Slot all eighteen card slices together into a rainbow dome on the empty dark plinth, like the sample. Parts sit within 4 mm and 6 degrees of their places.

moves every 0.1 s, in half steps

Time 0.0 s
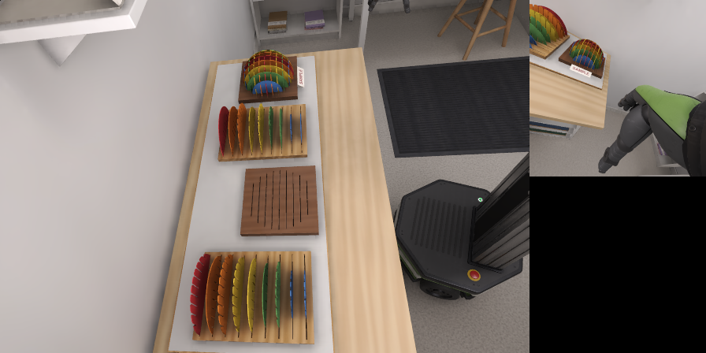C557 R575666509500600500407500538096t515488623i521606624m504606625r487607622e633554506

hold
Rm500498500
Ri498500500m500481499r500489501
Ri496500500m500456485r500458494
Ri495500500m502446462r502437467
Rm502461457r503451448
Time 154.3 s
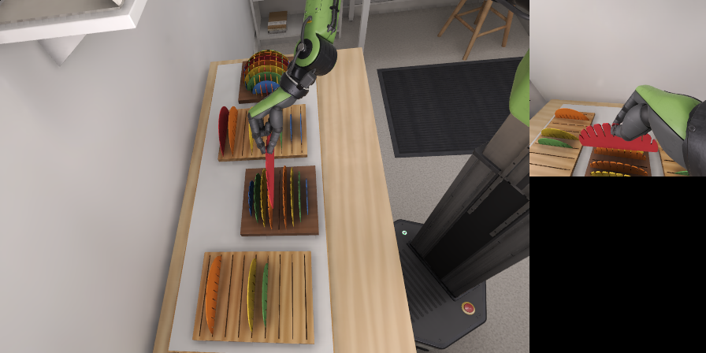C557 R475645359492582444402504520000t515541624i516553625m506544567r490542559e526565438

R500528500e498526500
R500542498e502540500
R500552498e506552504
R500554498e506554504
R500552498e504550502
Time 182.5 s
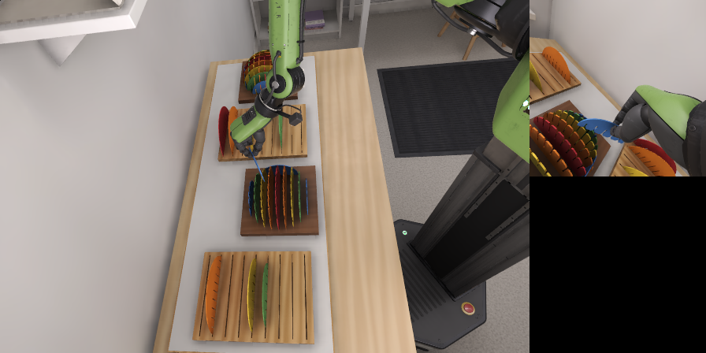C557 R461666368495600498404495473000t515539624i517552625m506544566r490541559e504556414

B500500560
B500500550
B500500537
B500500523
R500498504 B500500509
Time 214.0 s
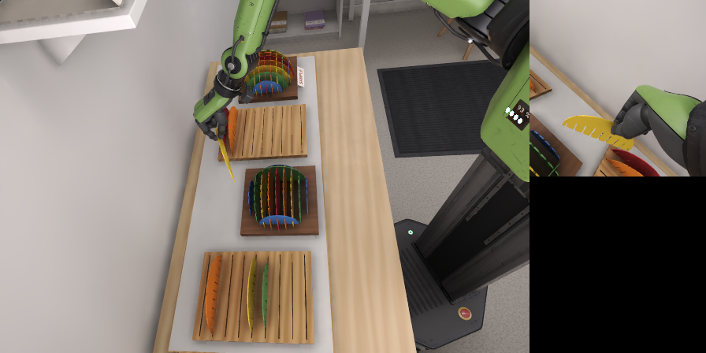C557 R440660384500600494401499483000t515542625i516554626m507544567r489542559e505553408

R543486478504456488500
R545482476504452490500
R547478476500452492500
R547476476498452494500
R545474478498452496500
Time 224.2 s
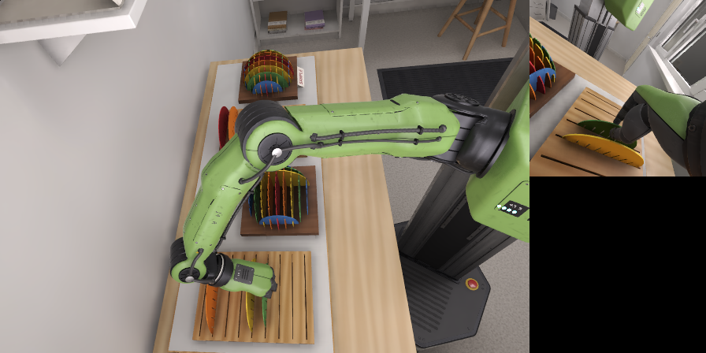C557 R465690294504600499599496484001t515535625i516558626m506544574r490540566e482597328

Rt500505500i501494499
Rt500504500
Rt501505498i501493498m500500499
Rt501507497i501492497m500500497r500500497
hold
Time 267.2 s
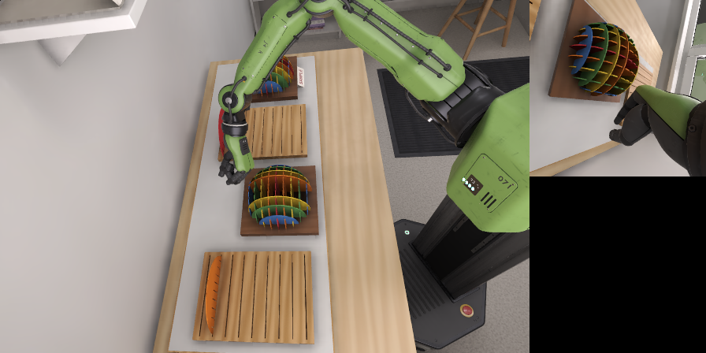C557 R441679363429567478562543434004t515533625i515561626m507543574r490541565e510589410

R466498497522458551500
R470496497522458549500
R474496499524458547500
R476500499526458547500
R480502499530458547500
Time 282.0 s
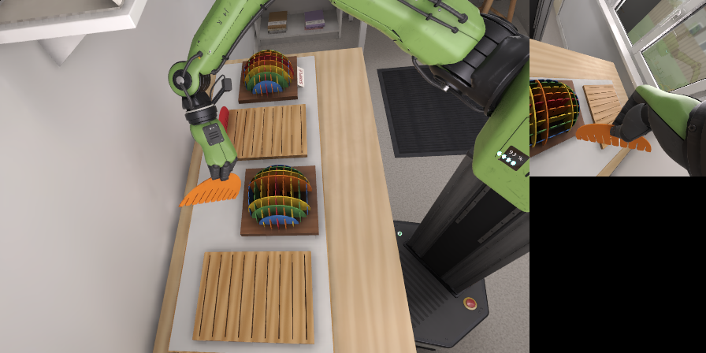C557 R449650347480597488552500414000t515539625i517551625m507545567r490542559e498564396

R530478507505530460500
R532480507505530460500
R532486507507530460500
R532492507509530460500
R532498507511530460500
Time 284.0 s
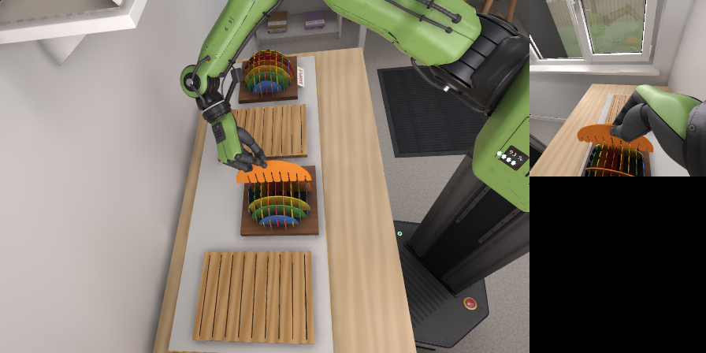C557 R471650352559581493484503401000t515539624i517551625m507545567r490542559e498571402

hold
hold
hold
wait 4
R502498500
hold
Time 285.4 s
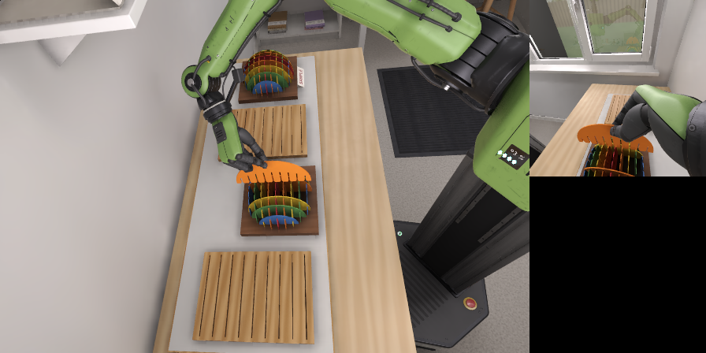C557 R471651352558581493484502401000t515539624i517551626m507545567r490542559e498571403

R500534500e500536500
R498544500e500542500
R498554500e498548500
R500554500e498548498
R500548498e500546500
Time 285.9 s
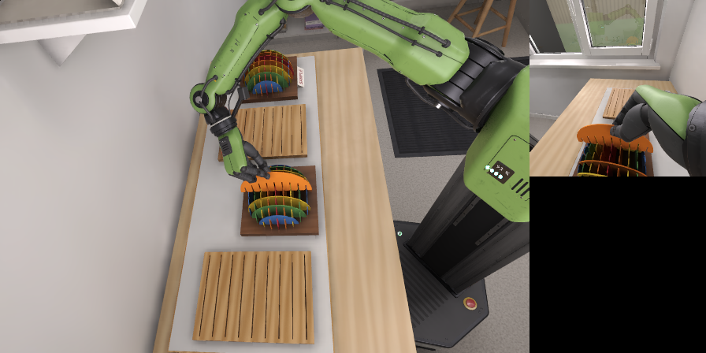C557 R471663353558581493484503401000t515539624i517551626m507545567r490542559e498582403

R500546498e500544500
R500544498e500544500
R500544500e500544500
R498546500e500544500
R498546498e500544500
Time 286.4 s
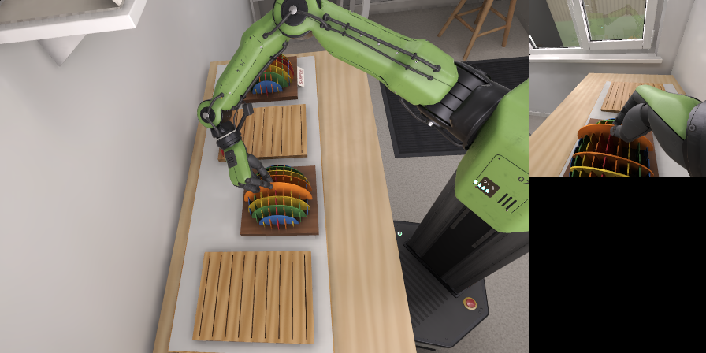C557 R471676353558581493484503401000t515539624i517552626m507545567r490542559e498595403

R500540498e500542500
R500528498e502536500
R500514500
hold
R500500500t500507498
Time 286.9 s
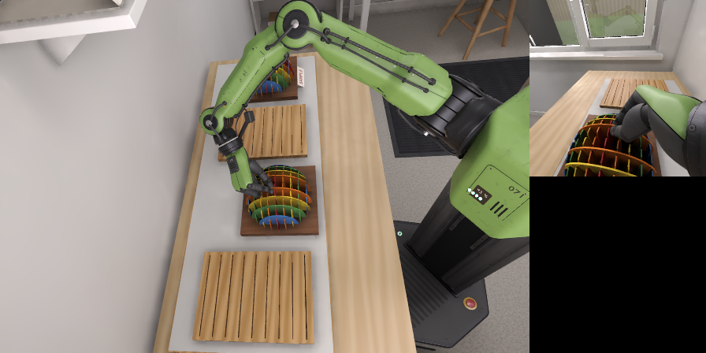C557 R471681352558581493484502401000t516539624i517552626m507545567r490542559e498602403

hold
hold
R500504500t500504499i500499500
R500506500t500501500i500499500
Rt500499500i500501500
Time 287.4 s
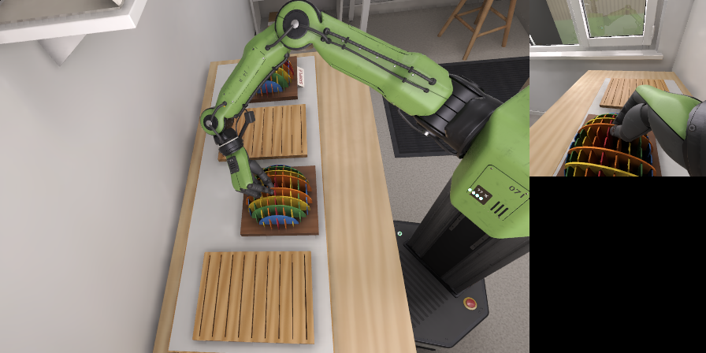C557 R471681353558581493484502401000t516539625i516553626m507545567r490542559e498602403

R500502500t500497500i500502500
R500492500t499496500i499504501
R500478500498498496500t499494499i498510500m500500501r500500501
R500462500498498496500t499493499i498514500m500499504r500499504
R500452500498496494500t499497500i499506499m500499505r500499505
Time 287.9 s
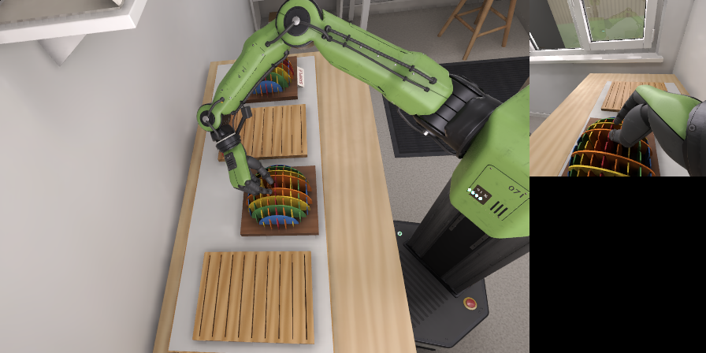C557 R471676352560580492485502401007t515531624i515562626m507544570r490541562e499601403

R502456500498496496500t500501500m500500502r500499505
R502466500498498496500i500498500m500500502
R502482500m500500502
R500494500
Rm499500502
hold
Rm500500501
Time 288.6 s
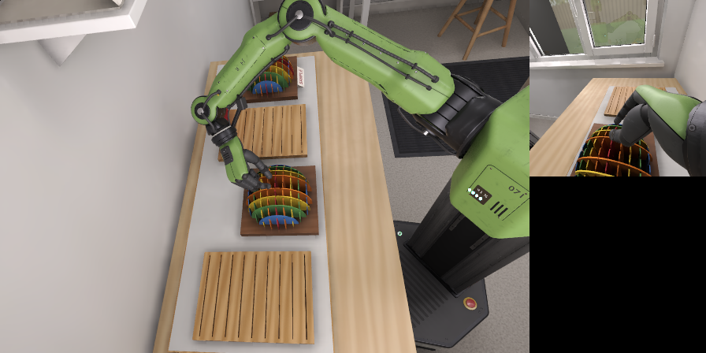C557 R471670352562578493487501401004t515533624i515561626m506544574r490540565e500598403

hold
B500500496
B500500485
B500500468
B500500452
R500500504 B500500440
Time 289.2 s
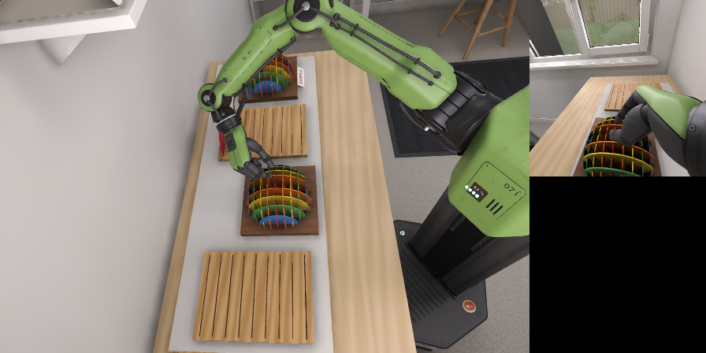C557 R473670363561578488479501402004t515533624i515561626m506544574r490540565e506598411

R500500504 B500500433
B500500430
B500500432
B500500437
B500500447
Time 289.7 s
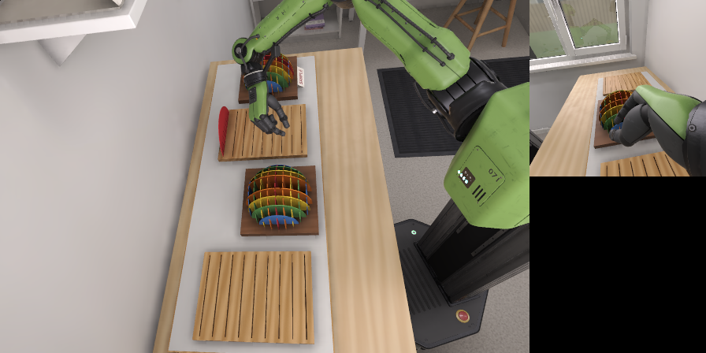C557 R484670396556578473455501411004t515533624i515561626m506544574r490540565e528599434

B500500461
R500500496 B500500477
hold
hold
hold
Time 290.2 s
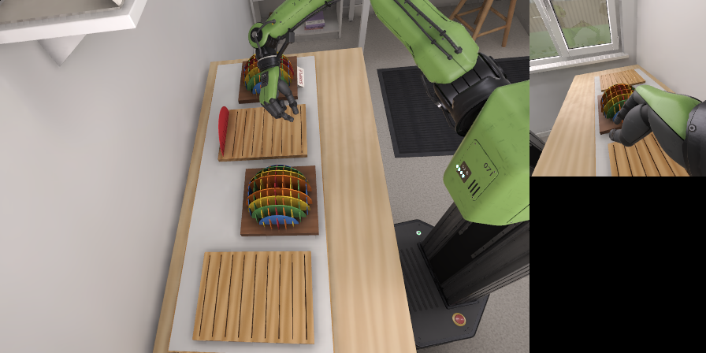C557 R489670405553578468448501414004t515533624i515561626m506544574r490540565e536599440

R500498498
hold
hold
hold
R486504503506508500500
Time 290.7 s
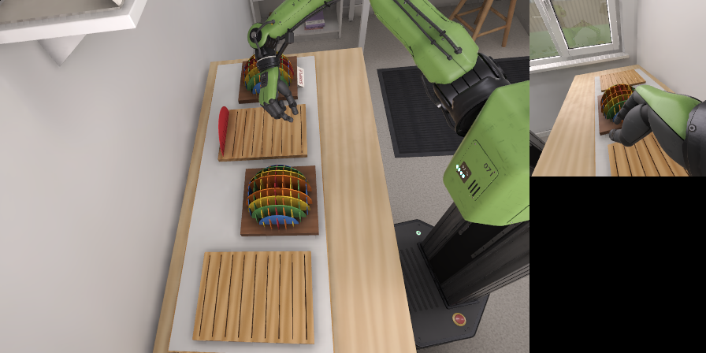C557 R489670405554578469448501414004t515533624i515561626m506544574r490540565e536598439

R468512505512518500500
R444520512520532501500
R423526519526546503500
R409528527528554505500
R401526534528556509500
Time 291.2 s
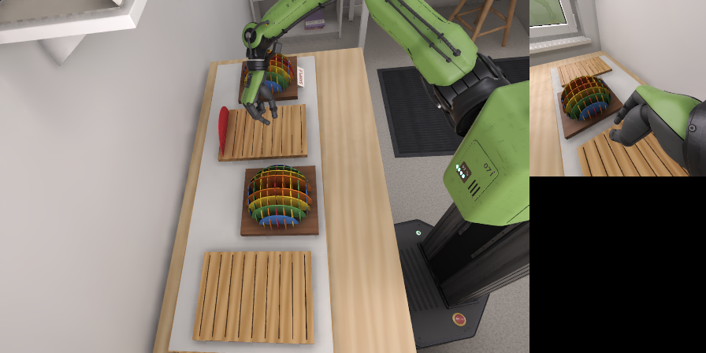C557 R473675409542585468424514437004t515533624i515561626m506544574r490540565e532597436

R397518538526558513500
R397512542525558515500
R398506546521558519500
R400500546519556523500
R410494543515550525500
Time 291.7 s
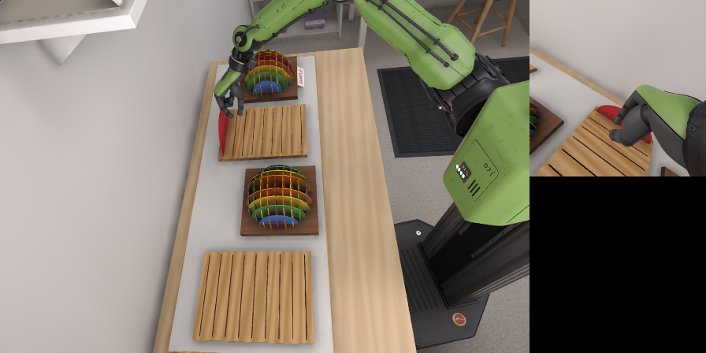C557 R445678420513595472401509487004t515533624i515561626m506544574r490540565e526596430

R421492539513544524500
R443498528509532520500
R461500519507522514500
R480502511504512508500
hold
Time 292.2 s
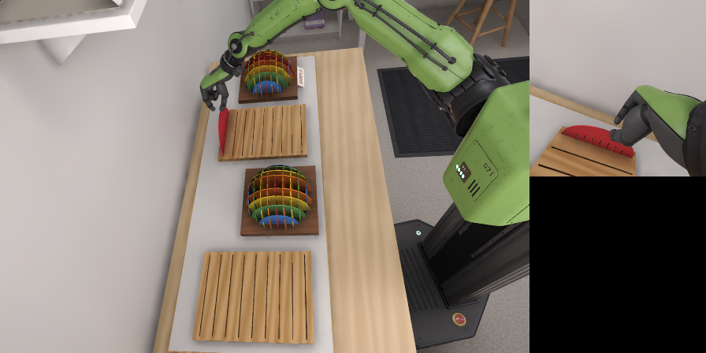C557 R431678428492597479401495514004t515533624i515561626m506544574r490540565e522597426

hold
hold
R502514498500500498500
R504528496502502496500
R502532496504504496500
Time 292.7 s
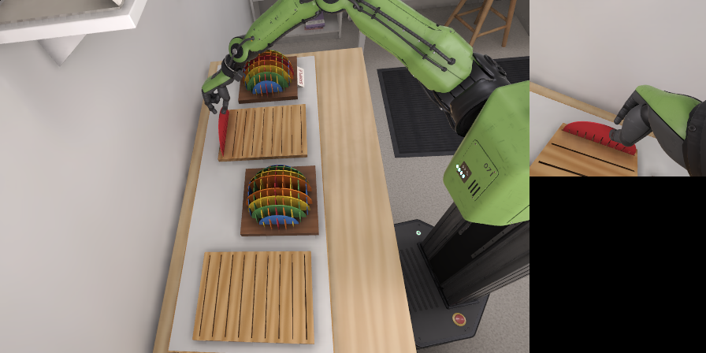C557 R431682427493598480401496515004t515533624i515561626m506544574r490540565e521598425

R500528498
R502518500
hold
R500500500500500500500
Rt500503501i501495500
Ri501494500
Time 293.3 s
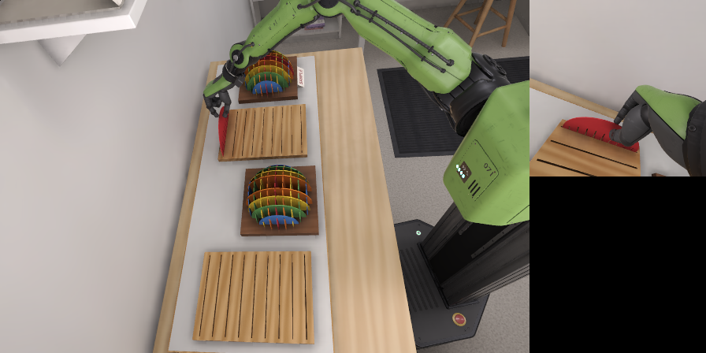C557 R431685427494598482401497516003t515534624i516560626m506544574r490540565e519599424

Rt500505500i501493500
Rt500506499i501493499
Rt500506499
Rt500503500i500498500
Rt500503499i500495499m500500499
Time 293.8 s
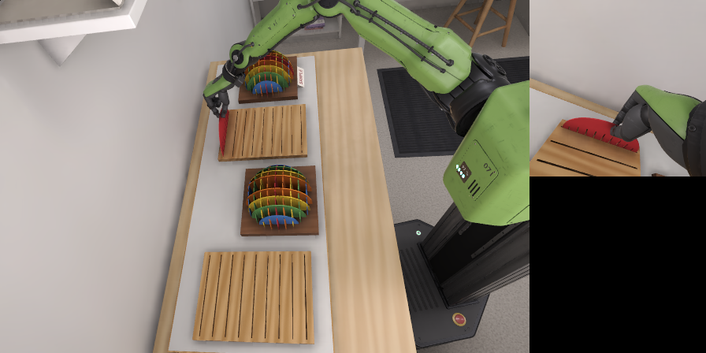C557 R431685427494598482401497516000t515539625i517553626m506544574r490540565e519599424

Rt500504498i501493497m500500497r500500497
Rt500506498i501492497
Rt501507498i501493498m500500497r500500497
Rm500500497r500500497
R500496500m500500497
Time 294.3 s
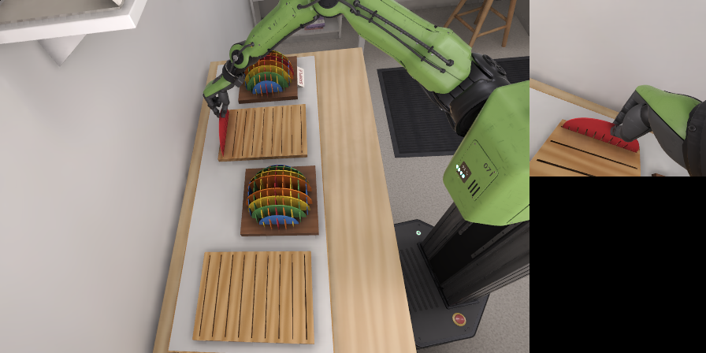C557 R431685427494598482401497516000t515539624i517552626m506544570r490540562e519599424

R500484500e500486500
R500470500m500500498r500501499e500470500
R502456498e502458502
R502446498e504452502
R502444500e504452504
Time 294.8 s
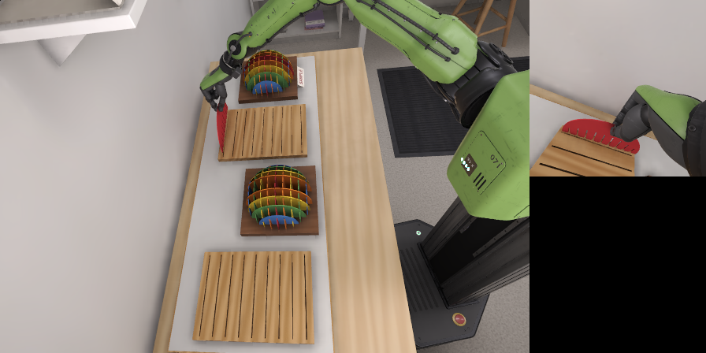C557 R431676427493598481401496516000t515539625i517551626m507544567r490541560e519591425

R502448500e502454502
R502454500e502454500
R500456498e500456500
R500454498e500456500
R502452498e502454500
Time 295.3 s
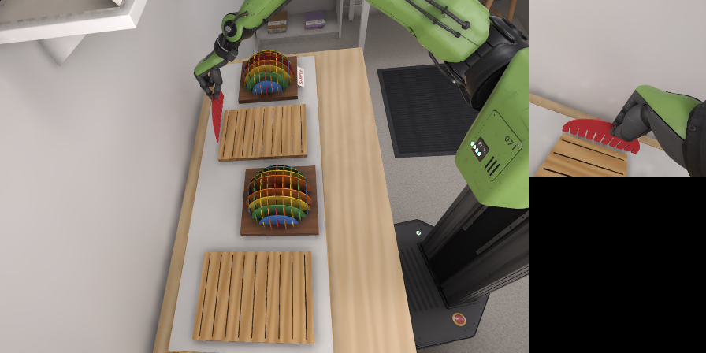C557 R431663427493598481401496516000t515539625i517551626m507544567r490541560e520578425

R502456500e500456500
R502468500e496462498
R500484500e496478498
hold
hold
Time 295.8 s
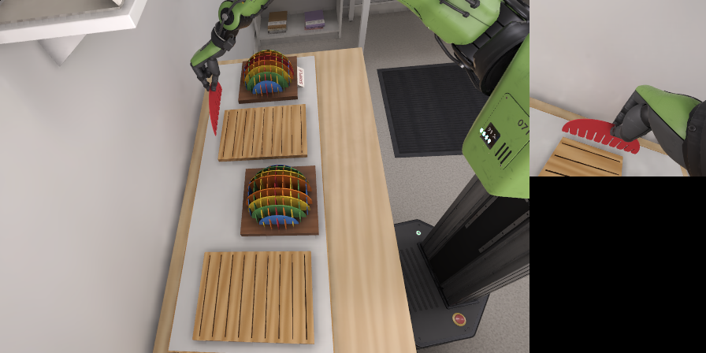C557 R432656427494598482401497516000t515539625i517551626m507544567r490541560e519571424

hold
hold
R510500490500494498500
R517502481502486496500
R521502479502484494500
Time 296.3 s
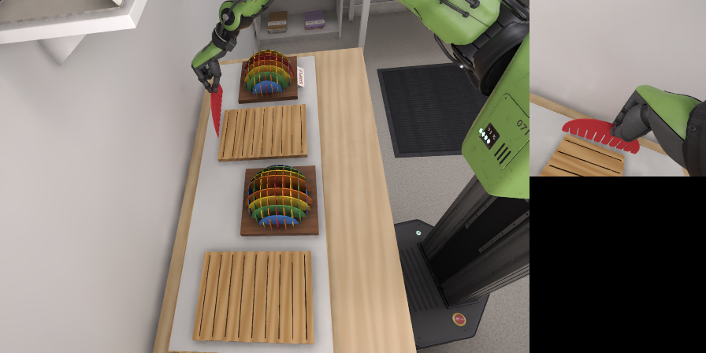C557 R433656426495598482401498513000t515539625i517551626m507544567r490541560e520570425

R519502483502486494500
R512500490500490498500
R506500496
R502500498500500500500
hold
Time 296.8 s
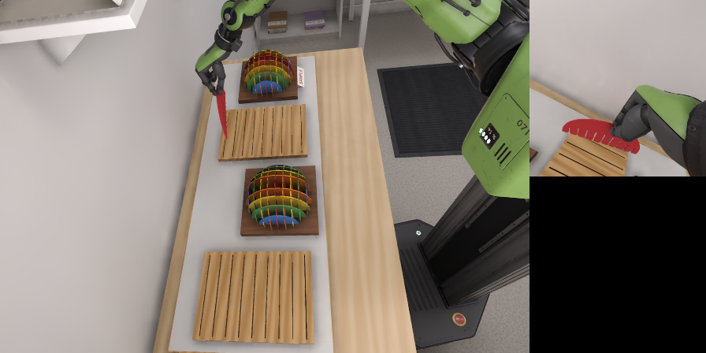C557 R436657423499598482400500504000t515539625i517551626m507544567r490541560e521569426

hold
hold
hold
R498498500
hold
hold
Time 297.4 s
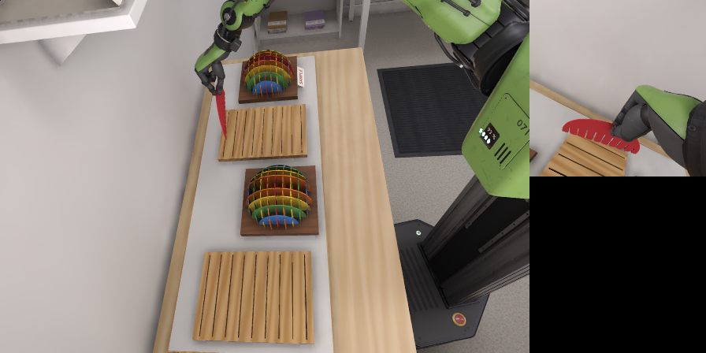C557 R436657423499598482400500504000t515539625i517551626m507544567r490541560e521569425

hold
B500500505
B500500519
R500500496 B500500538
B500500553
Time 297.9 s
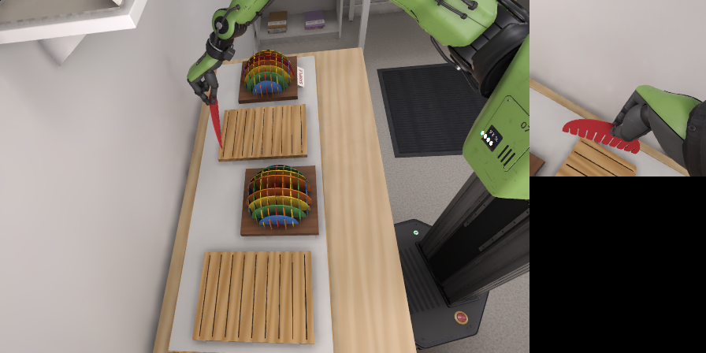C557 R430657410501598482400500497000t515539625i517551626m507544567r490541560e516569421

R496500492 B500500559
B500500556
B500500545
B500500529
R502498506
